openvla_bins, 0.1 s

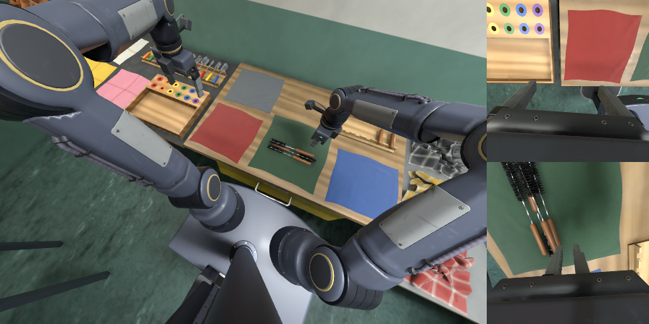R 286 -81 660, 0 41 91, 58 -74 33, 18. L -195 -255 560, 0 41 91, 87 45 -20, 110. Base. Head 30 66. Camera 1464, 0 -40 -92

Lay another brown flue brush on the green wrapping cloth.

141 125 129 128 134 141 42 128 128 128 128 128 128 255 128 128 128 128 128
